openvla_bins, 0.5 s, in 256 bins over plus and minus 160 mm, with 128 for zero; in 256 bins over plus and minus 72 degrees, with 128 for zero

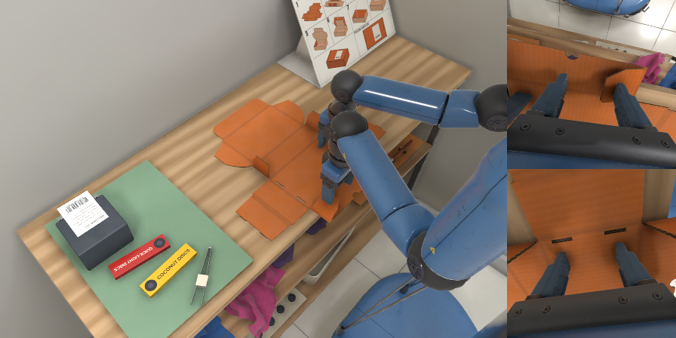R 220 -53 1165, 1 63 78, 73 53 -44, 68. L 209 49 1058, 6 59 80, -69 61 -40, 68. Base. Camera 890, -1 -63 -78

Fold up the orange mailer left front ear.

128 128 128 128 128 128 184 133 125 129 128 131 135 156 128 128 128
